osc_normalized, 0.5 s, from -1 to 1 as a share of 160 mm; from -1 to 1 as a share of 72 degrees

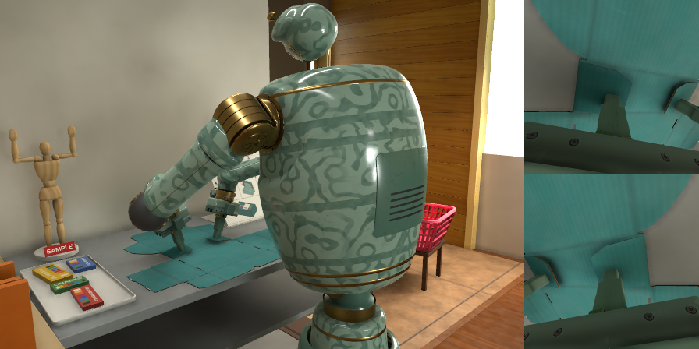R 568 7 745, -4 31 -95, 11 -94 -32, 0. L 550 153 744, 5 -31 -95, 11 -94 32, 0. Base. Camera -623 766 1209, 77 -62 -18, -63 -78 -2

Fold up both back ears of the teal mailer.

[0.048, -0.409, 0.276, -0.091, -0.013, -0.001, 1.00, -0.049, 0.407, 0.274, 0.093, 0.014, 0.000, 1.00, 0.000, 0.000, 0.000]
